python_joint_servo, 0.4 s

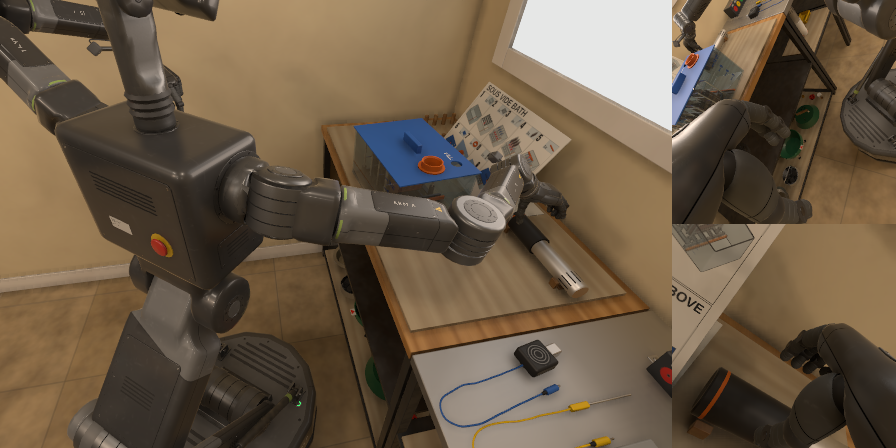R joints 70 62 -70 59 36 -52 64, 594 -651 106, 17 -19 -97, 62 -74 26, 74, tips 15 3 125, 21 91 126, 4 91 125, -12 92 122, -28 92 108. L joints 6 124 -12 110 -20 73 84, 299 355 268, 0 0 -100, 9 100 0, 68, tips 15 -5 124, 24 -88 125, 6 -89 126, -10 -40 66, -22 -39 60. Torso joints 283. Base. Camera -343 -504 719, 68 33 -66, 47 -88 4
right.servo_j([1.227, 1.074, -1.230, 1.022, 0.630, -0.911, 1.119])
right.gripper.move(0.074)
right.move_thumb(0.015, 0.003, 0.125)
right.move_index(0.021, 0.091, 0.126)
right.move_middle(0.004, 0.091, 0.125)
right.move_ring(-0.012, 0.092, 0.122)
right.move_little(-0.028, 0.092, 0.108)
left.servo_j([0.110, 2.168, -0.206, 1.926, -0.355, 1.270, 1.463])
left.gripper.move(0.068)
left.move_thumb(0.015, -0.005, 0.124)
left.move_index(0.024, -0.088, 0.125)
left.move_middle(0.006, -0.089, 0.126)
left.move_ring(-0.010, -0.040, 0.066)
left.move_little(-0.022, -0.039, 0.060)
torso.move(0.283)
base.move(0.000, 0.000, 0.000)

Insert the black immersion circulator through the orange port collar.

right.servo_j([1.217, 1.070, -1.230, 1.014, 0.626, -0.901, 1.126])
right.gripper.move(0.073)
right.move_thumb(0.015, 0.002, 0.125)
right.move_index(0.021, 0.092, 0.126)
right.move_little(-0.028, 0.093, 0.108)
left.move_index(0.024, -0.089, 0.125)
